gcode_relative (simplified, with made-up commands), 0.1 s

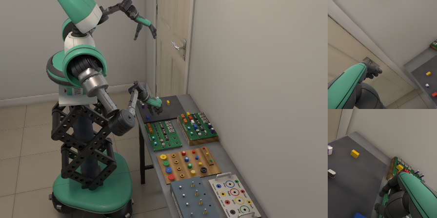R 391 -101 50, 5 0 -100, 100 -3 5, 8, tips 15 30 125, 15 63 126, 6 44 74, -10 40 66, -21 39 59. L 400 201 390, 0 0 -100, -100 0 0, 96, tips 15 12 123, 21 -106 124, 4 -106 125, -13 -107 122, -28 -104 102. Base. Camera 30 -1479 1119, 23 77 -59, 96 -27 2

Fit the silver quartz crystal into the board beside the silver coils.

T1 G91 G1 X2.0 Y23.6 Z-0.5 A-0.1 B-0.1 C0.1 S7.7
